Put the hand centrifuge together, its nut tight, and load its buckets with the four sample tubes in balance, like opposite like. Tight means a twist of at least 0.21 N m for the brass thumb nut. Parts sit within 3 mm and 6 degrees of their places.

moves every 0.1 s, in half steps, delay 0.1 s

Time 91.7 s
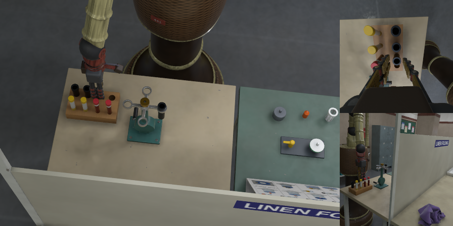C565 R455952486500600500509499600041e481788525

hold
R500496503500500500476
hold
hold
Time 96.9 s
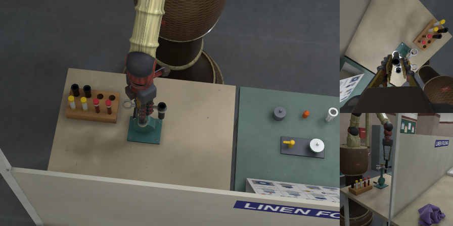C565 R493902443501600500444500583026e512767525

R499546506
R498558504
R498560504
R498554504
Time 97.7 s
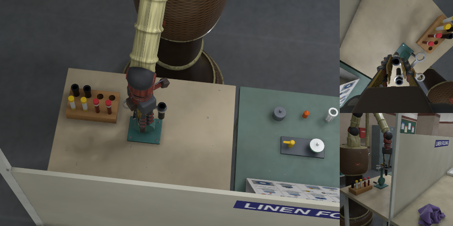C565 R494920443501600500444501583026e510776517

hold
R498496504500500500510
hold
hold
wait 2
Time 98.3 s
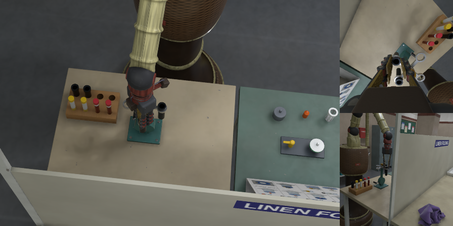C565 R494920443501600500444501583027e510777517

hold
R500494503
R501478502
R498458504500500500505
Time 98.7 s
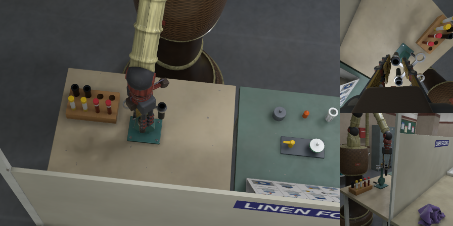C565 R493920443501600500444501583036e510777517

R489448512500504500500
R474452526500510500500
R453466545500518500500
R435480560500522500500
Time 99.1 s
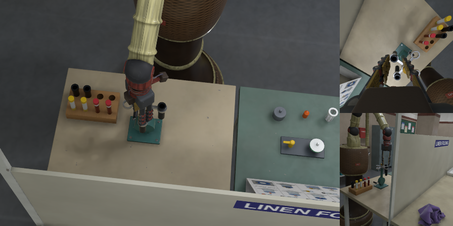C565 R490911446500600499448501585041e508770524

R422498570500526500500
R418512575500528500500
R418524575501528502500
R420530574501530502500
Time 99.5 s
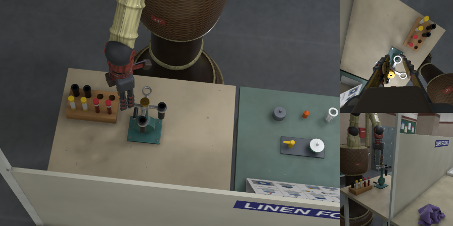C565 R476911458501600499463501593041e503768529

R421540572503530500500
R423546571501528502500
R426552569501528502500
R430558567501528502500
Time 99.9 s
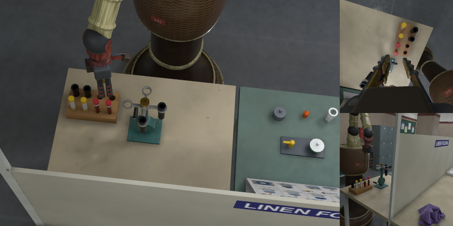C565 R458921474501600499485501599041e491771533

R435568560501528502500
R444576552501528502500
R460574538500522503500
R474566523500514503500
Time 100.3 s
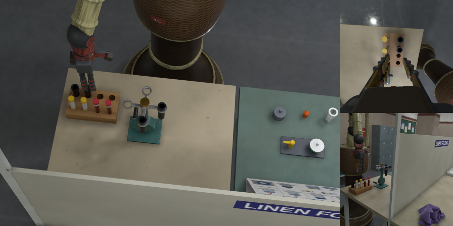C565 R447933485501600500503500600041e482777533

R491548511
R498530504500502503500
R501512502
hold
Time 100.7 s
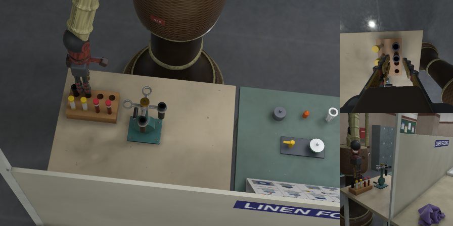C565 R443945488500600500510500600041e477785530

R501498502
hold
hold
hold
hold
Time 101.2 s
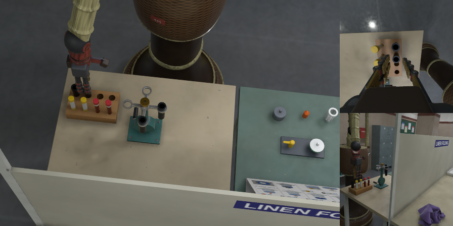C565 R443945488500600500510500600041e477785530

R503498500
R504498499
hold
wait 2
R502510503
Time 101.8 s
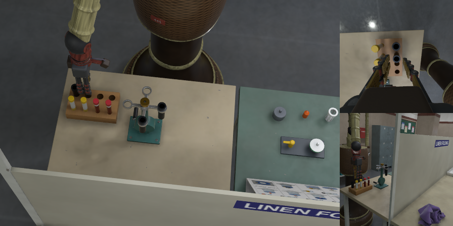C565 R443946488500600500510500600041e477785530

R502524503
R502530503
R500522500
R501512502
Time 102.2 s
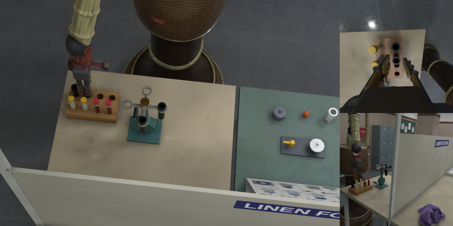C565 R443951488500600500510500600041e476788528

hold
hold
R501494502500500500476
R501496502
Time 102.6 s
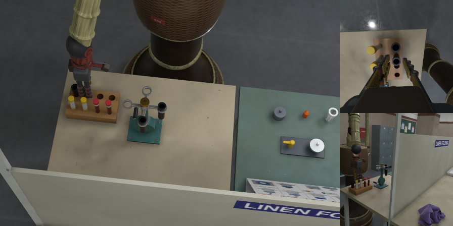C565 R444952488500600500510500600041e475790527

hold
hold
hold
hold
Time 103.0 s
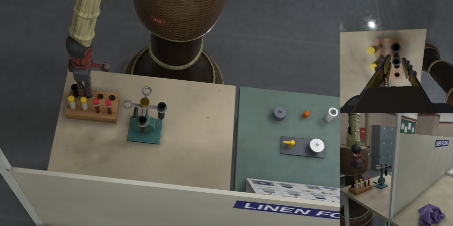C565 R444952488500600500510500600027e475790527

hold
hold
hold
hold
R501478502
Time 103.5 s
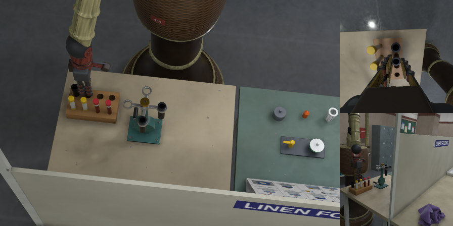C565 R444952488500600500510500600026e475790527

R501454502
R503428500500498500500
R506414501500492500500
R518408497500480500500
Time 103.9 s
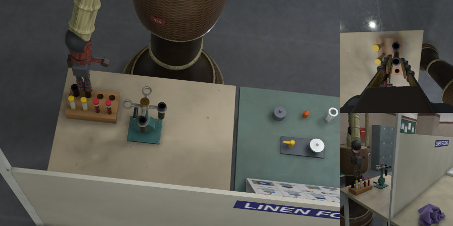C565 R444942488499600500509500600026e478784530

R530412494502468499500
R544418489502462499500
R551424486502462499500
R558430481502462499500
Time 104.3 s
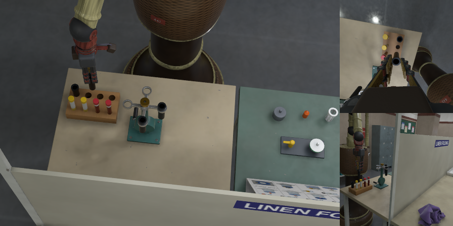C565 R452922485499600500483500599026e489769538

R563434482500462497500
R566438483500462497500
R571442482500460497500
R571444479500460500500
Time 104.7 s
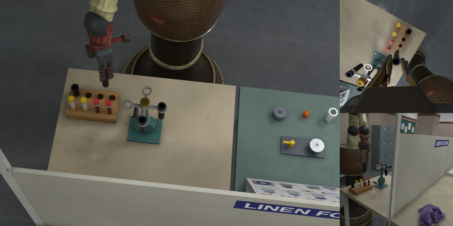C565 R464911482499600500460500592026e497763541

R573448478500462500500
R577452478500462497500
R578456479500460497500
R580460478500460497500
